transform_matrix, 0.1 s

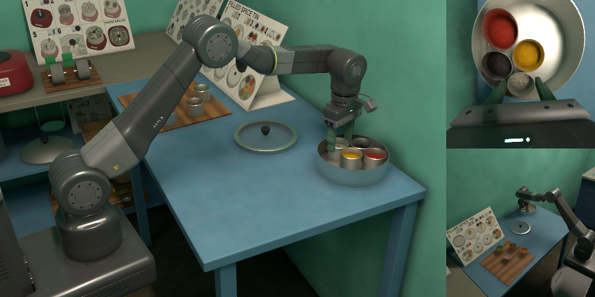R 742 -115 49, 0 0 -100, -99 -17 0, 61. Base. Camera -105 -955 743, 42 74 -52, 86 -51 -4
matrix: 0.165 -0.986 -0.003 0.742 -0.986 -0.165 0.000 -0.115 0.000 0.003 -1.000 0.049; gripper: 0.061
base: 0.000 0.000 0.000

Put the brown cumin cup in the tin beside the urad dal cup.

matrix: 0.165 -0.986 -0.004 0.742 -0.986 -0.165 -0.001 -0.115 0.001 0.004 -1.000 0.057
